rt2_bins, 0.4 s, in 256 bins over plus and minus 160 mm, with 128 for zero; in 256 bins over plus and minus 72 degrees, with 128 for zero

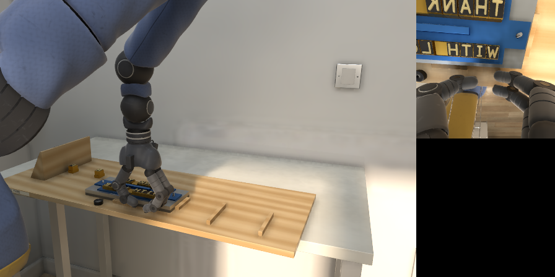R 474 -190 31, 0 -1 -100, 5 -100 1, 28, tips 0 -26 159, 15 24 160, -15 24 160. Base. Camera -232 -723 447, 87 42 -26, 44 -90 1

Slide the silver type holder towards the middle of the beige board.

0 127 128 121 128 128 128 208 128 128 128 128 128 128 128 128 128 128 128 128
